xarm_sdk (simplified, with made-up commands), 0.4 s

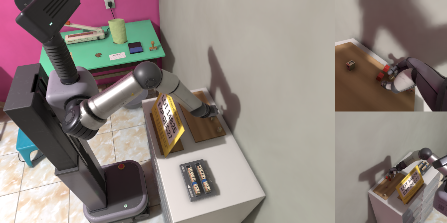R 601 -38 54, -3 37 -93, 100 7 0, 13, tips 13 22 104, 13 57 105, 5 37 62, -8 33 55. Base. Camera 264 -672 899, 14 63 -76, 97 -23 -2
arm.set_servo_cartesian([600.7, -37.7, 54.5, -179.9, -21.9, 94.0])
arm.set_gripper_position(134)
arm.move_thumb(12.5, 21.8, 104.4)
arm.move_index(12.6, 57.4, 105.3)
arm.move_middle(5.3, 36.8, 62.2)
arm.move_ring(-8.2, 33.4, 55.1)
base.move(0.0, 0.0, 0.0)

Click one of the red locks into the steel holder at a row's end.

arm.set_servo_cartesian([606.1, -21.8, 42.3, -179.8, -22.0, 94.5])
arm.set_gripper_position(131)
arm.move_thumb(12.4, 21.7, 104.4)
arm.move_index(12.9, 56.8, 105.3)
arm.move_middle(5.2, 36.1, 61.8)
arm.move_ring(-8.2, 33.8, 54.7)
base.move(-0.2, 0.0, 0.0)
